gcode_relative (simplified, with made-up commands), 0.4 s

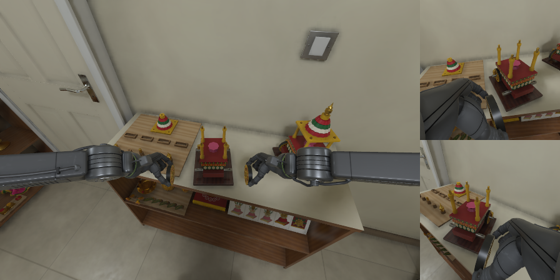R 436 -126 150, -11 54 -84, 99 -1 -14, 39, tips 13 5 105, 12 75 106, 5 38 53, -8 36 47, -18 35 43. L 435 125 152, -12 -53 -84, -99 0 14, 39, tips 13 -4 105, 13 -74 106, 5 -38 53, -8 -36 48, -18 -35 43. Base. Head 0 45. Camera 134 -4 607, 70 0 -71, 0 -100 0

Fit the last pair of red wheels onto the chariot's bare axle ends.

T1 G91 G1 X-0.1 Y1.0 Z0.2 A0.0 B0.0 C0.0 S23.9
T2 G91 G1 X-0.1 Y1.0 Z-0.1 A0.0 B0.0 C0.0 S24.0
M100 (base) 0.0 -13.3 0.4
